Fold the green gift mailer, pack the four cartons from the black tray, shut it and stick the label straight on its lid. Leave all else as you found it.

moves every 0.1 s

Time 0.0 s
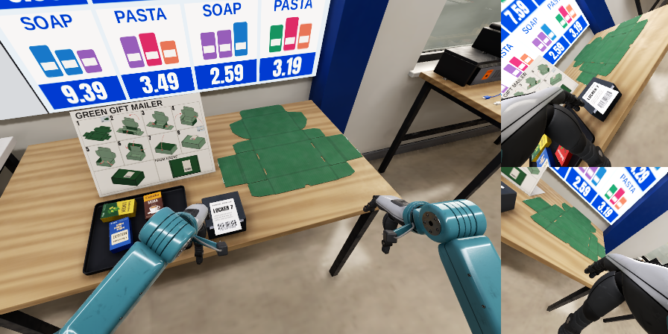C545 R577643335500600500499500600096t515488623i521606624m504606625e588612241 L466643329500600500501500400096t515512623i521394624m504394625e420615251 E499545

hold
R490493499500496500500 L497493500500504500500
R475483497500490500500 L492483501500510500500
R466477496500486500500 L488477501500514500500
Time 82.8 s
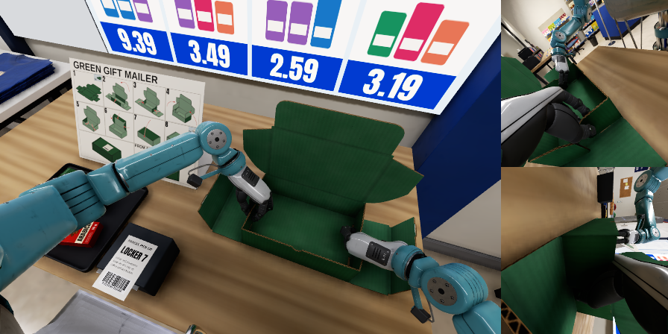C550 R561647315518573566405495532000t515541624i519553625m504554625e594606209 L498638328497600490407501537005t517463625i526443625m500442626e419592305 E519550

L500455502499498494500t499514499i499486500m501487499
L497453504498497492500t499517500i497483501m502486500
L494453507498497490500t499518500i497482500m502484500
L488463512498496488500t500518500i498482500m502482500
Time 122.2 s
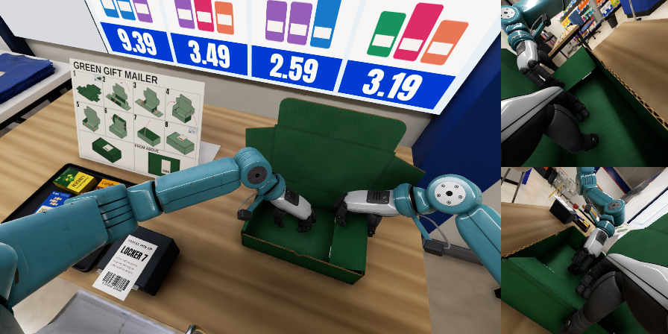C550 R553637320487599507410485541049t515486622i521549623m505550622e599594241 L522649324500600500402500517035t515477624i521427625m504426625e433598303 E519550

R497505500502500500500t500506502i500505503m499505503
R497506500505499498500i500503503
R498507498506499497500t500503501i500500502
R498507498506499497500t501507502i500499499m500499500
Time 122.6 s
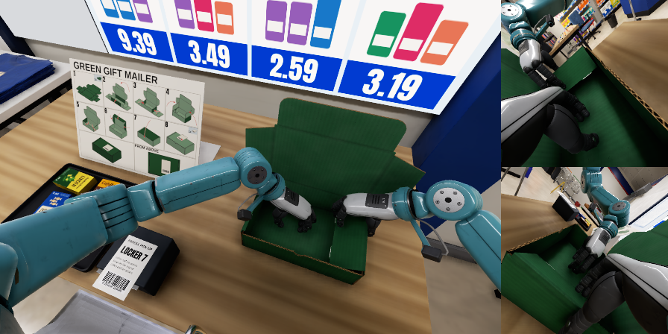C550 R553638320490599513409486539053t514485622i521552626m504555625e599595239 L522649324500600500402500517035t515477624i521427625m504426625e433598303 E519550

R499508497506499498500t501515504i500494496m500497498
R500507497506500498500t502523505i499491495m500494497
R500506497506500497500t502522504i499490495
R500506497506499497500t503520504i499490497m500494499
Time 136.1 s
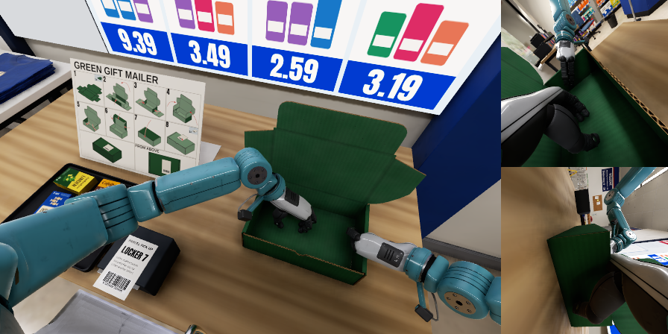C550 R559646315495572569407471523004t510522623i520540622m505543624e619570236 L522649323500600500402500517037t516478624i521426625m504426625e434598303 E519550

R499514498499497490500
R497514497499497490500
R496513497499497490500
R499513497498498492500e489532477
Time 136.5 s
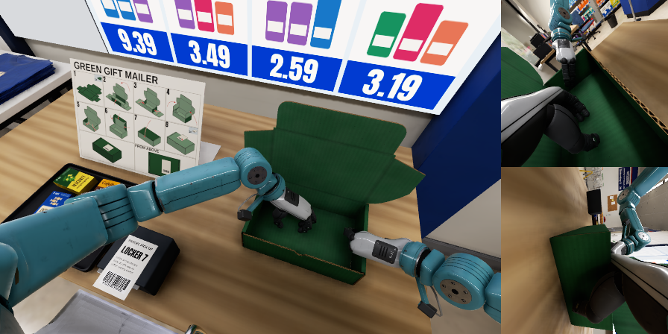C550 R559646316503575566403486521004t511523623i521542623m505543624e618577230 L522649324500600500402500517037t516478624i521426625m504426625e433598303 E519550

R500513497499500495500e492522485
R500511497e496510493
R500508497e498504496
R500505497e499503496
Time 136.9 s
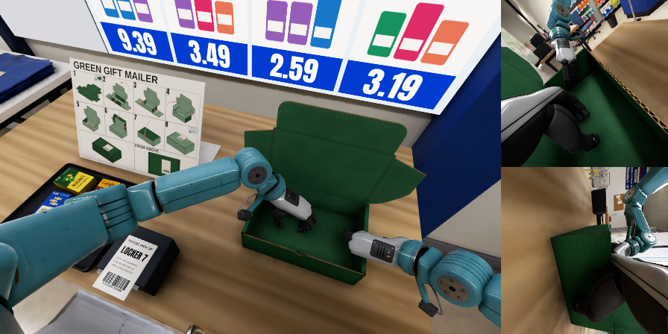C550 R559646315507576565403490521004t512524623i521542623m505543624e616581226 L522649323500600500402500517037t517478624i521426625m504426625e433598303 E519550

R499502497e499502496
R499501497e500502496
Re500501497
R500501499501499500500
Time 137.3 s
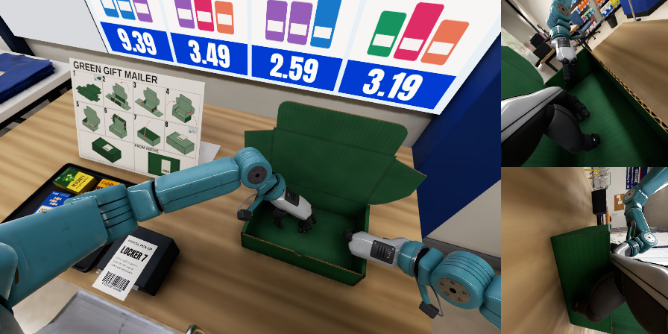C550 R559646315507575565403491521004t513524623i521543623m505543624e616581226 L522649323500600500402500517037t517478624i521426625m504426625e433597303 E519550

hold
hold
hold
R499500499500500500500t502514497i498490495m500496497 L498494501
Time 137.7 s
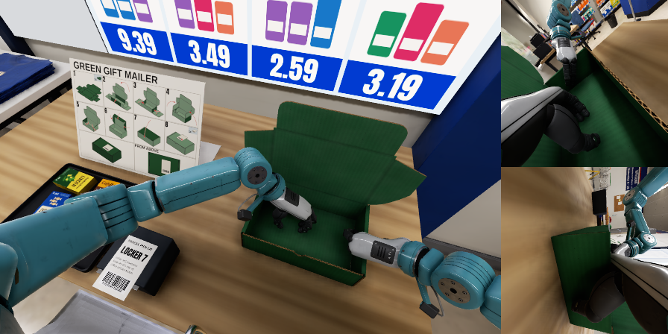C550 R559646315506575566403490520004t513524623i521543623m505543624e616581226 L522649323500600500402500517037t517478624i521426625m504426625e433598303 E519550

R499499499t500501500i500499500m500499500 L498479501
R500497499t500499500i500501500m500501500 L500461501t499502500i500499500m500499500
R500496500t500499500m500502500 L500452500t500501500
R500493501t500499500i500502501m500502500 L500448500
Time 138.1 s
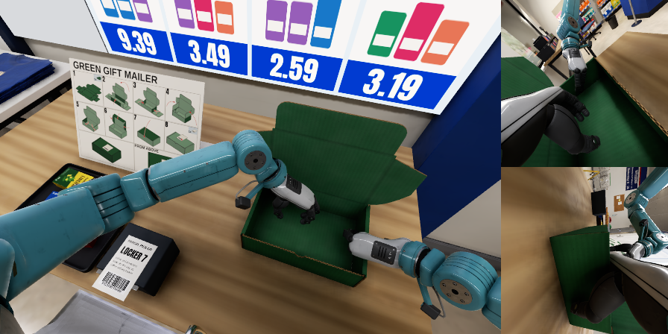C550 R559645314506575566403490521008t513521623i521543623m505544624e616581225 L522634323500600500402500517041t515481624i521425625m504425625e432594307 E519550

R501489501t500499499i500505501m500503500 L500452500
R501484500t501496500i501515502m500512501 L500470500
R500480500t502491501i501531500m500520502
R499474500t502489501i500528500m499522501
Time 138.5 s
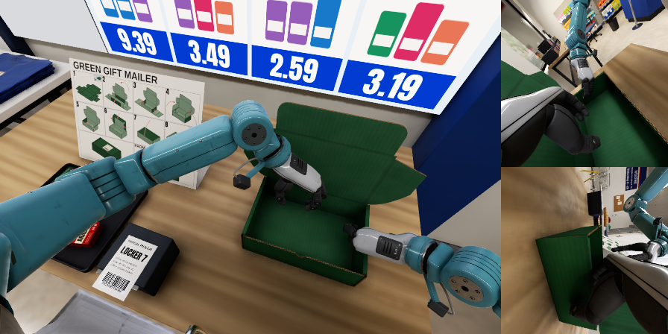C550 R559638314506575566403490520025t514516624i521557625m506556625e618579224 L522621323500600500402500517042t515481624i521425625m504425625e432589310 E519550

R500468500t501494501 L500501500
R500464500t501500500i500506501m499512500
R500465500t500504500i500501501
R500478500t500505500
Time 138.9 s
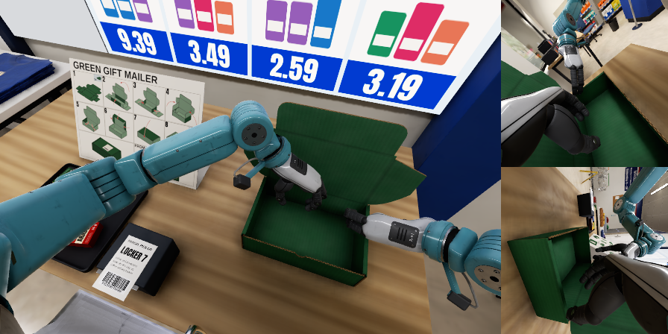C550 R559623314507575566403490521047t515512624i521575625m504574625e621573223 L522621323500600500402500517042t515481624i521425625m504425625e432589310 E519550

R500492500t500505500
Rt500505500
hold
Re498504498
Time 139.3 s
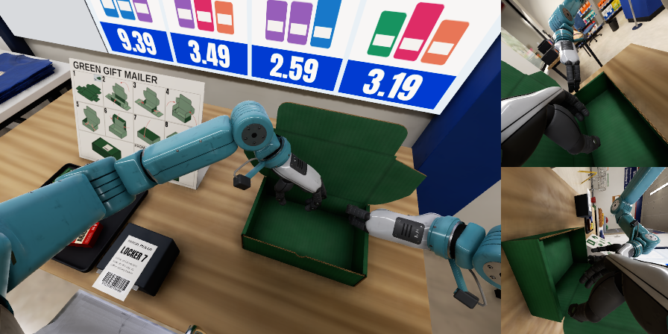C550 R559621314506575566403490520042t515517624i521575626m504575625e621573223 L522621323500600500402500517042t515481624i521425625m504425625e432589310 E519550

Re495512495
Re492518493
Re490521492
Re488522492
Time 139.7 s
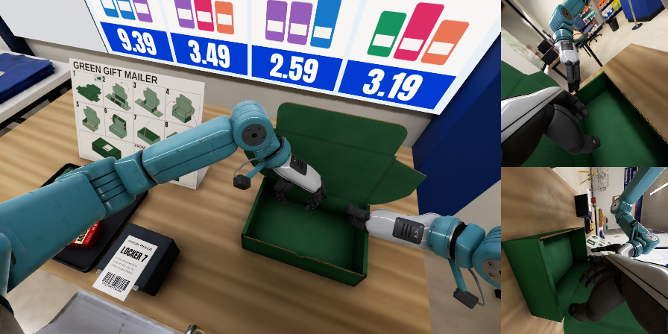C550 R559621314506575566403490520042t515518624i521575626m504575625e618579220 L522621323500600500402500517042t515481624i521425625m504425625e432589310 E519550

Re486524492
Re484525492
Re482525493
Re479526493
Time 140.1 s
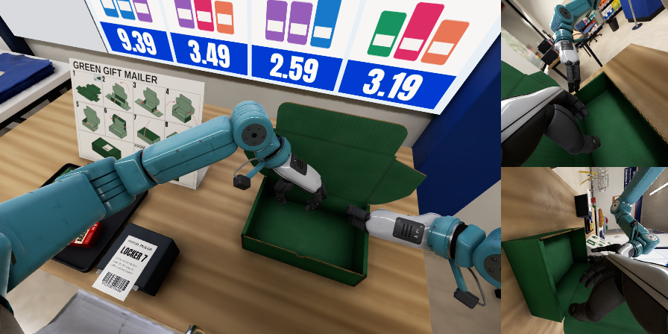C550 R559621314506575566403490520042t515518624i521575626m504575625e611590216 L522621323500600500402500517042t515481624i521425625m504425625e432589310 E519550

Re477526494
Re481520496
hold
hold
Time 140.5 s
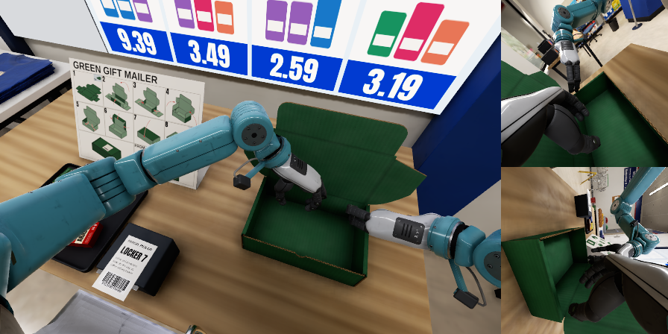C550 R559621314506575566403490520042t515518624i521575626m504575625e604598214 L522621323500600500402500517042t515481624i521425625m504425625e432589310 E519550

R511496497498507504500 L487495506500494498500t500502500i500498500m500499500
R521492494496513509500 L474489511501488496500t500508500i500493500m500493500
R525490493496515511500 L469487512502486495500t500513500i500488500m500488500
R526490494496516510500 L470487512502486495500t500514500i500487500m500487500
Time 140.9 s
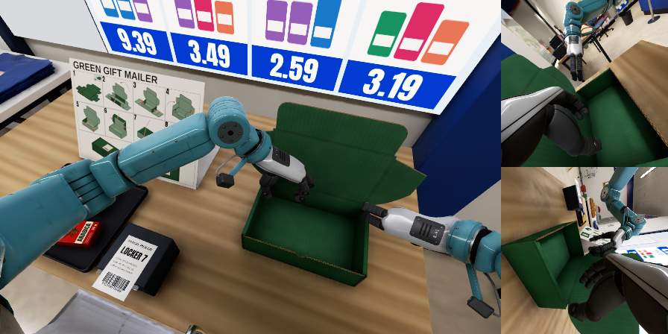C550 R566618312508579561408481535042t515518624i521575626m504575625e606596209 L513617327505600502400505504055t515488625i521418625m504418625e422589308 E519550

R526490494495516510500 L470487513501486495500t500509500m500491500
R526490493495515511500 L470487513501486495500
R525490493496515511500 L470488513502486495500
R526490493496516510500e500497486 L470488513502486495500
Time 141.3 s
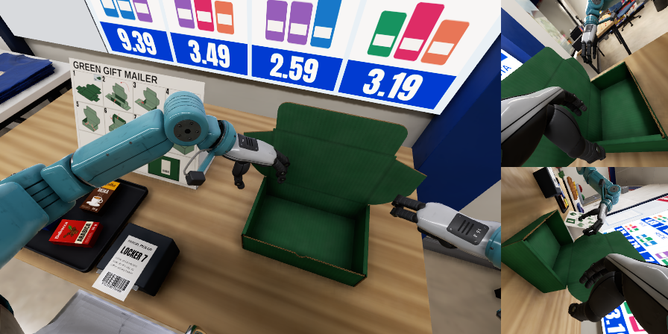C550 R578614309508584554423471557042t515518624i521575626m504575625e608593202 L500611333512599506402513483073t515497625i521410625m504409625e407587303 E519550

R526490494496516510500e499498488 L471488513501486495500
R526490494496515510500e500497489 L472489514501486495500
R526490493495515510500 L472490515502486495500
R526490493495515510500 L473490516502486495500
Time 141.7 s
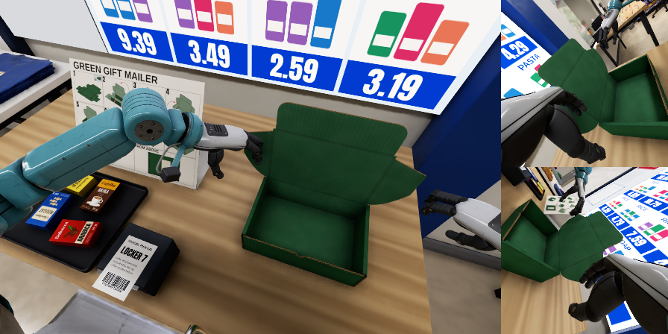C550 R589610306506588546443465575042t515518624i521575626m504575625e608592197 L488607339518598512410521463073t515497625i521409625m504409625e394583297 E519550

R526490493495516510500 L475491517502486495500
R527491494496516510500 L476493519502486495500
R527491494496515510500 L478495522501486495500
R526490493495515510500 L481497526501486496500
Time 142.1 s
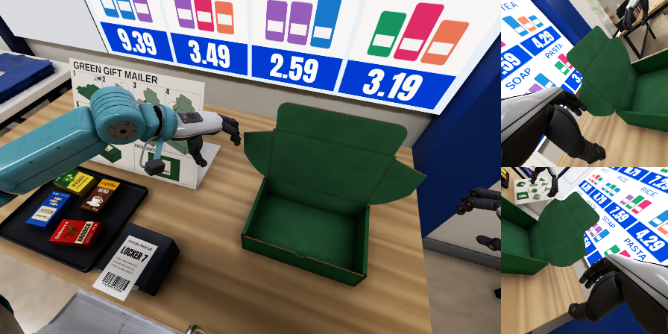C550 R600606302502592539468463587042t515518624i521575626m504575625e609590194 L478603348522596518421529445073t515497625i521409625m504409625e386579291 E519550

R526490493495516510500 L484499529502486496500
R525491494496515510500 L486500528502487495500
R515494496498509506500 L492500518501492497500
R505498498 L497500506
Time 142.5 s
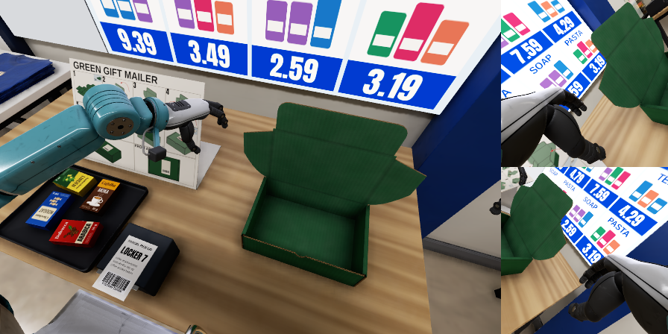C550 R609602300496594534491466593042t515518624i521575626m504575625e610589193 L472603359524594524434534433073t515497625i521409625m504409625e386580290 E519550

L500500500501499500500
hold
hold
R500501501
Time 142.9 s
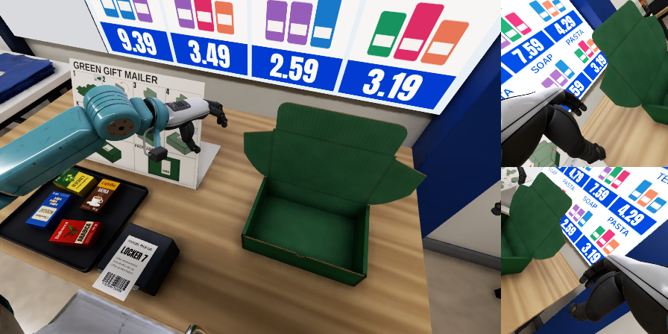C550 R610602299497594534491466593042t515518624i521575626m504575625e610589193 L472603359524594525434535433073t515497625i521409625m504409625e386581290 E519550

R500506501e503502500 L500506501e500504502
R500514501499500500500e507504498 L500515501499500500500e499512503
R500522500e508507496 L500522501e499518503
R500525501e507510495 L500525500e498520502
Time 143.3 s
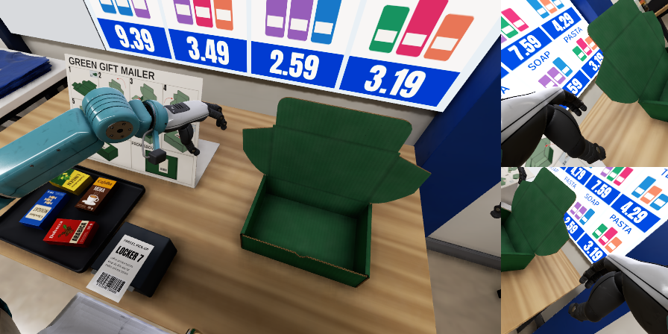C550 R609603298497594533491467594042t515518624i521575626m504575625e611586190 L471604357524594524434534433073t515497625i521409625m504409625e385580289 E519550

R500525500e506512496 L500525500e498520502
R500521500e506511497 L500521500e498518503
R500514500e506510497 L500513499e497515504
R500505499e505503498 Le497507503
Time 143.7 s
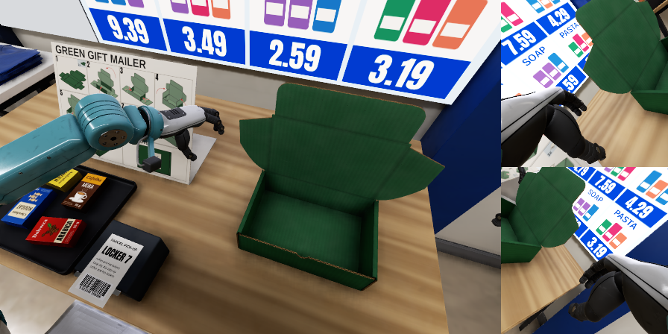C550 R608603294497594533491466594042t515518624i521575626m504575625e612581185 L470603353524594524434534433073t515497625i521409625m504409625e383579286 E519550

R500499499501500500500e502498498 L500500500501500500500
L500499500
hold
hold
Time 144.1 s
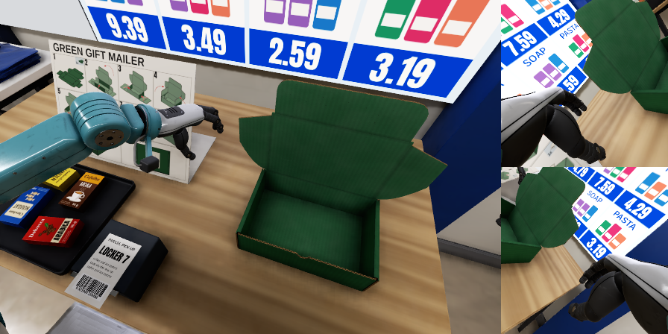C550 R608602294497594534491466593042t515518624i521575626m504575625e613580185 L470602353524594525434535433073t515497625i521409625m504409625e382578286 E519550

B499501499
B492504495
B479511487
B466518478
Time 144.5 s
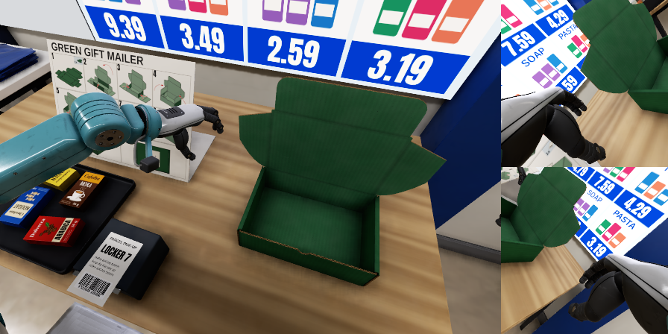C550 R607602293497594534491466594042t515518624i521575626m504575625e612580184 L470603353524594524434534433073t515497625i521409625m504409625e382578285 E519550

B457523471
B454524469
B457523471
B465519477
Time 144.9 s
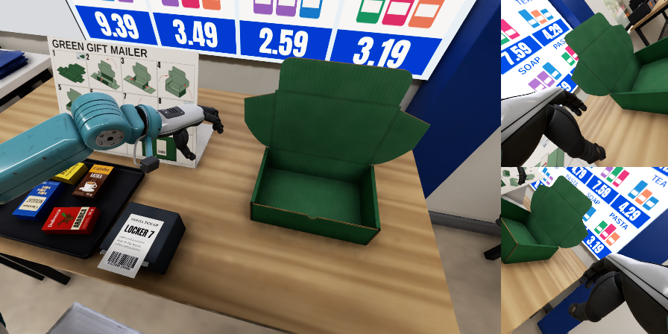C550 R608602294497594534491465593042t515518624i521575626m504575625e613580185 L470602353524594525434535433073t515497625i521409625m504409625e383578286 E519550

B477512485
B491505494
hold
hold
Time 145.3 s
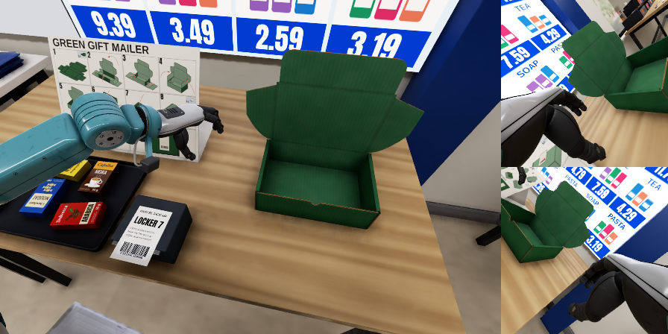C550 R608602294497594534491466593042t515518624i521575626m504575625e613580184 L470602353524594525434535433073t515497625i521409625m504409625e382578286 E519550

hold
hold
hold
hold
E508497
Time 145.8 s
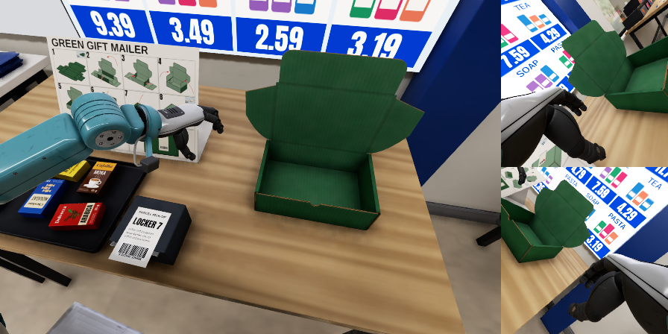C550 R608602294497594534491466593042t515518624i521575626m504575625e613580184 L470602353524594525434534433073t515497625i521409625m504409625e382578286 E519550

E528489
E551482
E559479
E546484
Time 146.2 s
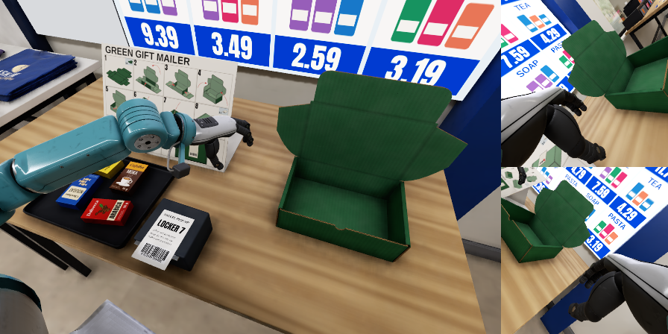C547 R616603273503594534507466594042t515518624i521575626m504575625e603581165 L491603355528594520424534445073t515497625i521409625m504409625e393579304 E529547

hold
hold
hold
hold
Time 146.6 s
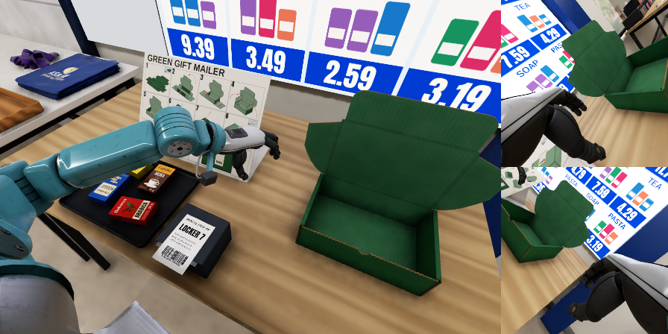C545 R620604262506594534515466593042t515518624i521575626m504575625e596581155 L502604355530594518419534452073t515497625i521409625m504409625e400580313 E534545

hold
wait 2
Le504509496
Le509521491
Le513528488
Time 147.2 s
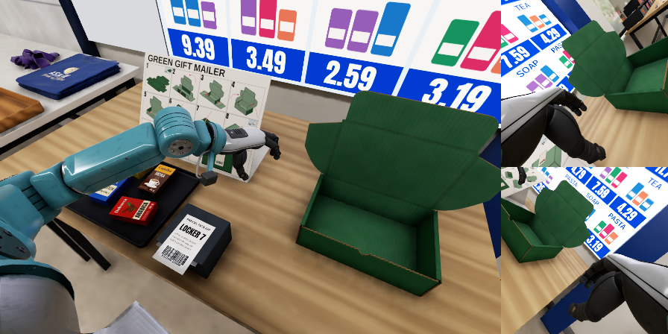C545 R620604262506594534515466593042t515518624i521575626m504575625e596581155 L502604355530594517419534452073t515497625i521409625m504409625e402584311 E534545

Le516529487
Le519528486
Le518524488
hold
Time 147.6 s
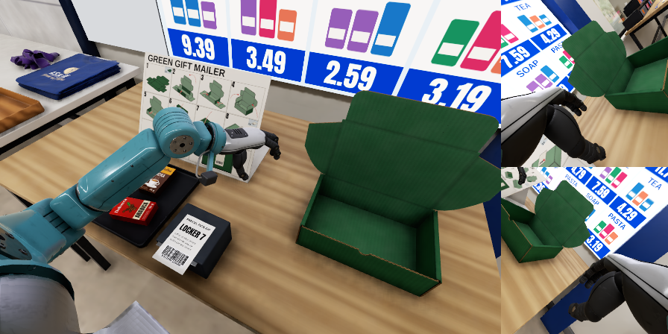C545 R620604262506594534515466593042t515518624i521575626m504575625e596581155 L502604355530594517419535452073t515497625i521409625m504409625e409596305 E534545

hold
hold
hold
L481503504502507503500t500502500i500498500m500498500e482488498
L461506509504513506500e464474496
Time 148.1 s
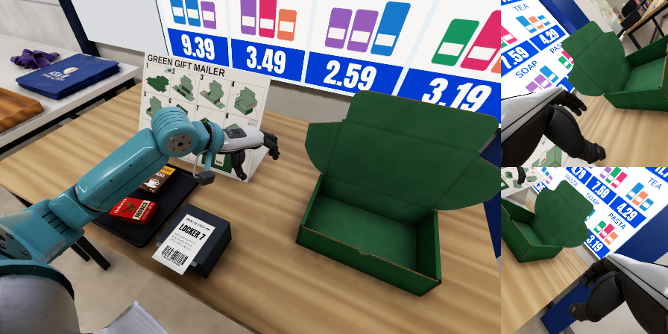C545 R620604262506594534515466593042t515518624i521575626m504575625e596581155 L499605355529594518417533456074t515498625i521409625m504409625e406595304 E534545

L452507511504515507500e461468495
L453507510504516507500e468471494
L454506510504516508500e476477494
L454506510504516508500
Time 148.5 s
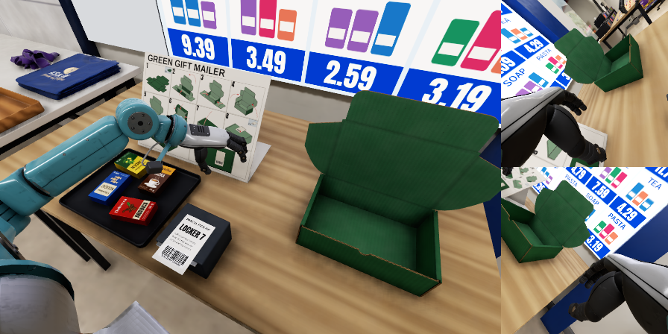C545 R620604262506594534515466593042t515518624i521575626m504575625e596581155 L478608360523596518406526478076t515499625i521408625m504408625e392583302 E534545

L454507510504516507500
L454507510505516507500
L453507510505516508500
L453507510504516508500
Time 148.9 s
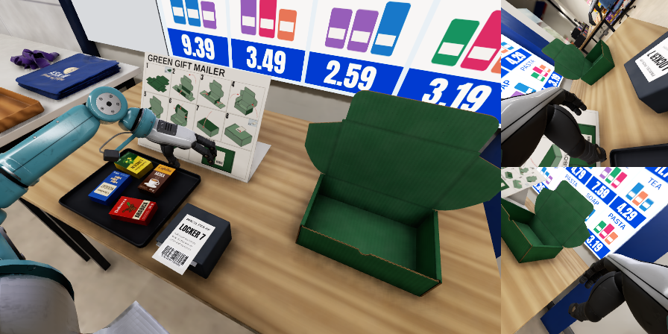C545 R620604262506594534515466593042t515518624i521575626m504575625e596581155 L458610364517596520401517503076t515499625i521408625m504408625e388578300 E534545

L454507510504516508500
L454507510505515508500
L456507509504515508500
L460507508503513508500
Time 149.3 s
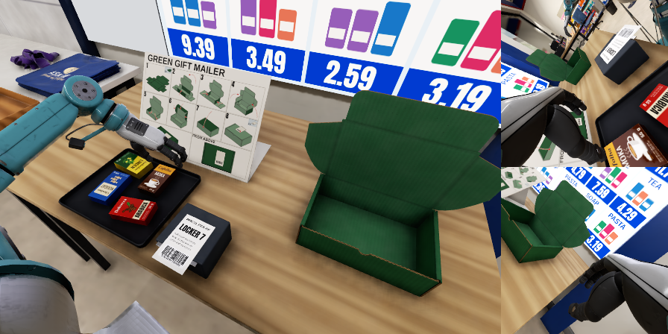C545 R620603262506594534515466593042t515518624i521575626m504575625e596581155 L438613369512597523404506526076t515499625i521408625m504408625e387574302 E534545

L474505506503509506500
L488503502
L496501501
L499500500500500501500
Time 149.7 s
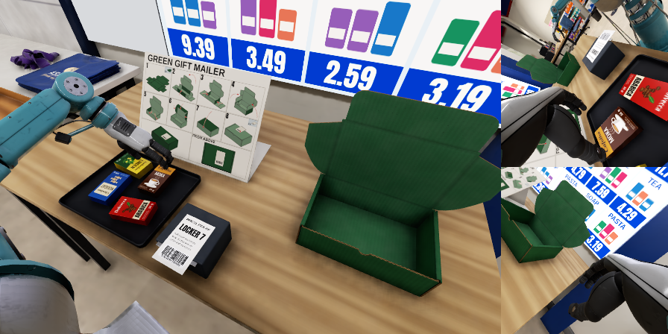C545 R620604262506594534515466593042t515518624i521575626m504575625e596581155 L430615370509597524406501534076t515499625i521408625m504408625e387572303 E534545

L500500500
hold
L500503500
L498513500
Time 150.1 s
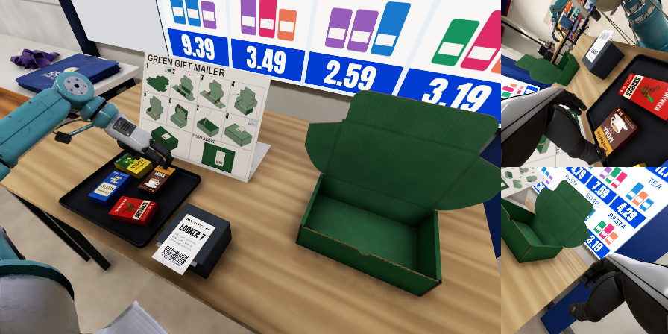C545 R620603262506594534515466593042t515518624i521575626m504575625e596581155 L430615370509597524406500534076t515499625i521408625m504408625e387572303 E534545

L497524500
L497527499
L498524499
L499520500
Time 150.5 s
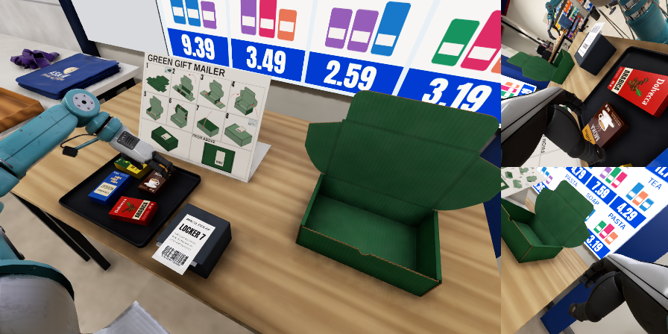C545 R620603262506594534515466593042t515518624i521575626m504575625e596581155 L429625370509597524406500534076t515499625i521408625m504408625e388576302 E534545

L499518500
L500517500
L500515500
L500509500
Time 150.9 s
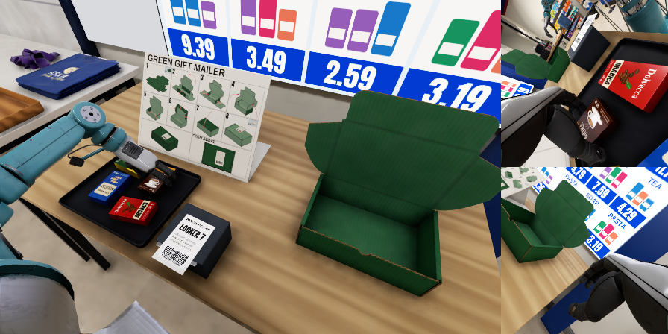C545 R620603262506594534515466593042t515518624i521575626m504575625e596581155 L429633370509597524406500534076t515499625i521408625m504408625e390579302 E534545

Le499497501
hold
hold
Lt500498500i500504500m500503500
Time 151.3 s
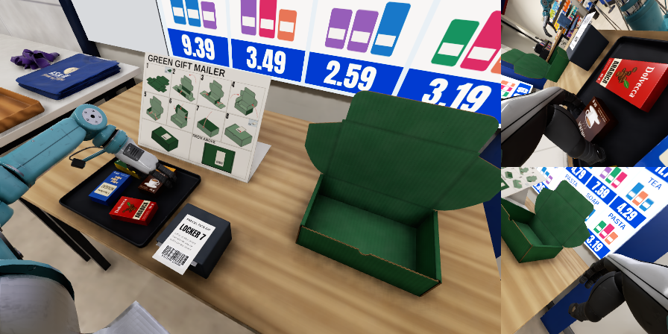C545 R620604262506594534515466593042t515518624i521575626m504575625e596581155 L429634370509597524406500534076t515499625i521408625m504408625e390579302 E534545

Lt500492500i500510500m500509500
Lt500489500i500513500m500512500
Lt500489500i500512500m500512500
Lt500490500i500501500m500505500
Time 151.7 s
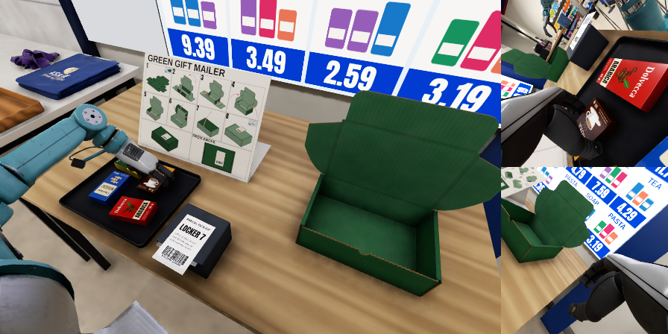C545 R620604262506594534515466593042t515518624i521575626m504575625e596581155 L429633370509597524406500534055t515490625i521420625m504420625e390579302 E534545

Lt500501500i500501500m500499500
Lt500497500i500503500m500500499
Lt501493499i500507499m500503499
Lt501490499i500507499
Lm500503500
Lt500489499i499508500m500505500
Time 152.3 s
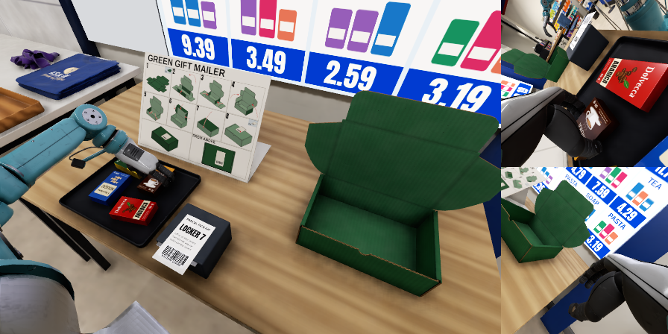C545 R620604262506594534515466593042t515518624i521575626m504575625e596581155 L429634370509597524406500534054t515489624i521421625m504419625e390579302 E534545

hold
hold
L500484500
L502468500
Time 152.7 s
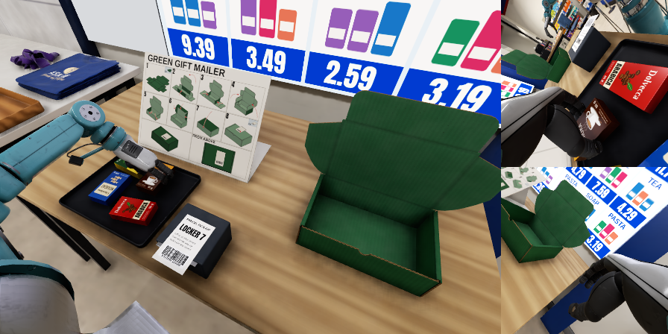C545 R620604262506594534515466593042t515518624i521575626m504575625e596581155 L429629370509597525406500534053t515489624i521421626m504420625e389578302 E534545

L510462498
L521467496500501500500
L535477495
L546487493500501500500
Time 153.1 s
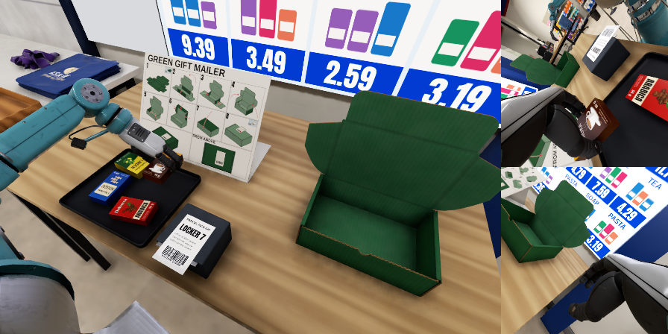C545 R620604262506594534515466593042t515518624i521575626m504575625e596581155 L441617368509597525406500535053t515489624i521421626m504420625e388574303 E534545

L551492492
L552493492500501499500
L552493492500502499500
L552493492
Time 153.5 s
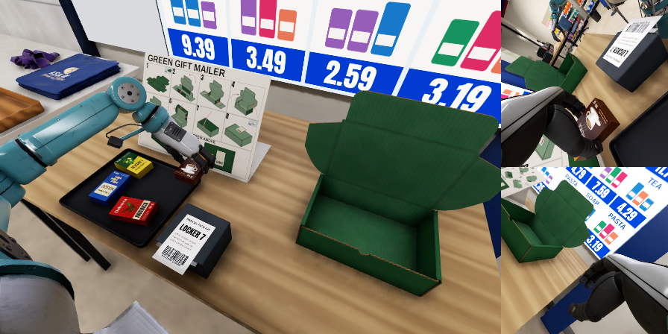C545 R620604262506594534515466593042t515518624i521575626m504575625e596581155 L463614365509597524407499537053t515489624i521421626m504420625e393574309 E534545

L552492492
L552492492500501499500
L552493492500502499500
L552493491
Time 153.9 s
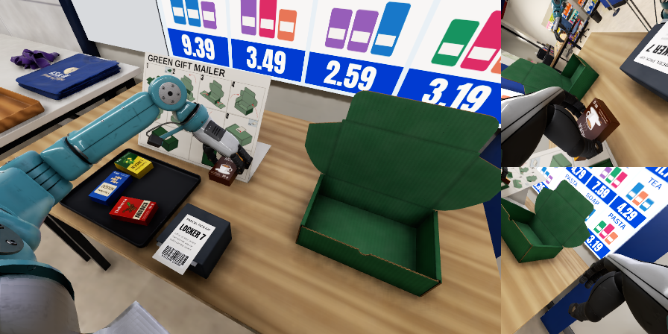C545 R620604262506594534515466593042t515518624i521575626m504575625e596581155 L485611361510597524408500539053t515489624i521421626m504420625e405580317 E534545

L552493490
L551493489500501500500
L550494487
L550495486500501499500
